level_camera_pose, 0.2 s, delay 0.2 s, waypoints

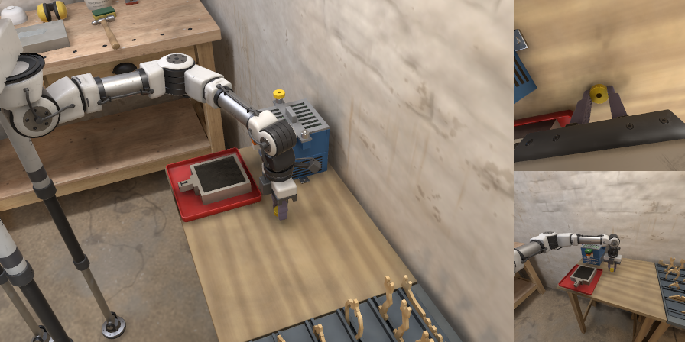R 9 849 840, 0 100 1, 32 1 -95, 29. Base. Camera 865, -4 65 76, 100 6 0
R502712460500600501532501405029 B500500500

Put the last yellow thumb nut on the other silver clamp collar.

R505697465500600500566500425020
